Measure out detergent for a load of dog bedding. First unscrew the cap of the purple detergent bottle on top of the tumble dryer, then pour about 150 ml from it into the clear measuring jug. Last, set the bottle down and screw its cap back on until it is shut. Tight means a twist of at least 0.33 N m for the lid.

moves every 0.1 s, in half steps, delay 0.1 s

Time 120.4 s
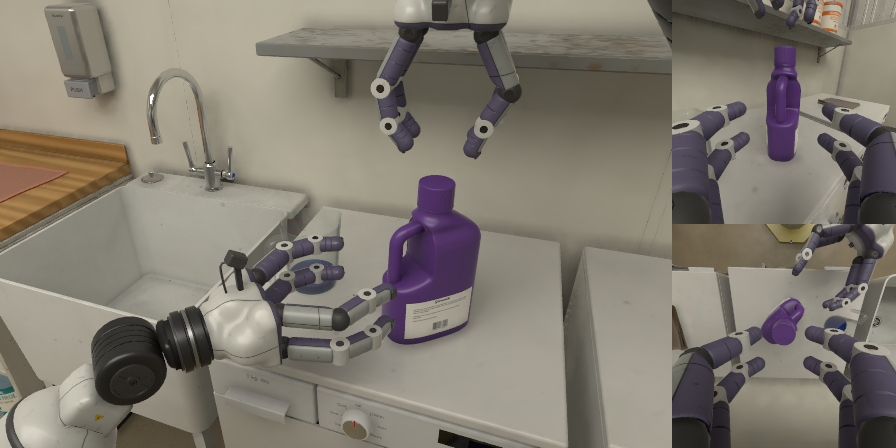C530 R538557420500600501405500532070t529452735i529548735m471548735r471452735e550500305 L504612402589500546546500411126t530576735i529424735m471424735r471575735e348681314

hold
hold
hold
hold
hold
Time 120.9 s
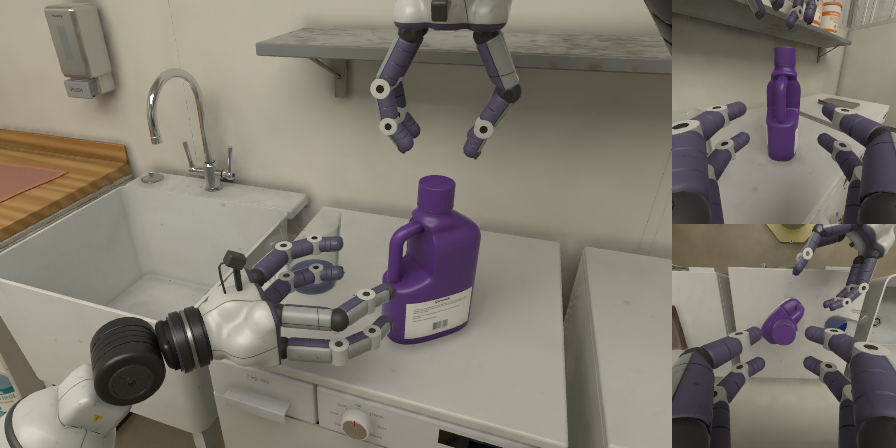C530 R538557420500600500405500532070t529452735i529548735m471548735r471452735e550501305 L504612402589500546546500411126t530576735i529424735m471424735r471575735e348681314

hold
hold
hold
hold
hold
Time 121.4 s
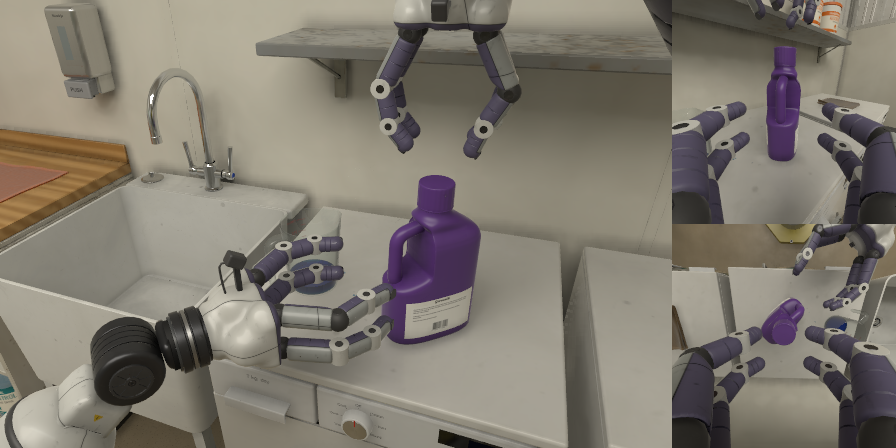C530 R538557420500600500405500532070t529452735i529548735m471548735r471452735e550501305 L504612402589500546546500411126t530576735i529424735m471424735r471575735e348681314

hold
hold
hold
hold
hold
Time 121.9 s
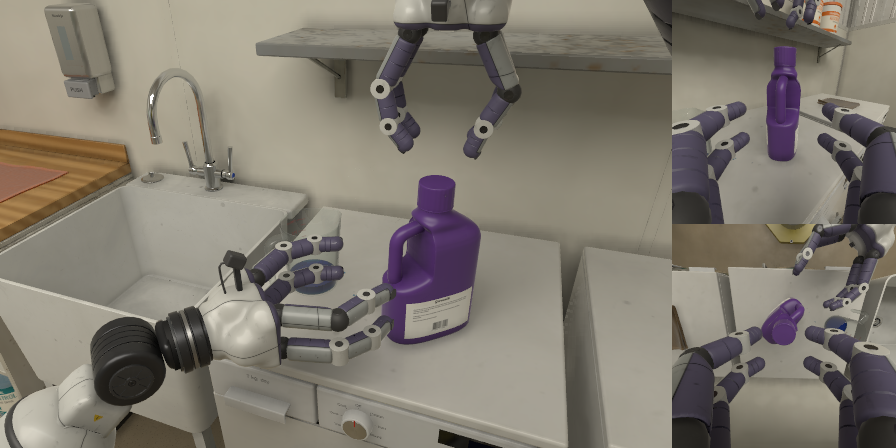C530 R538557420500600500405500532070t529452735i529548735m471548735r471452735e550501305 L504612402589500546546500411126t530576735i529424735m471424735r471575735e348681314

done
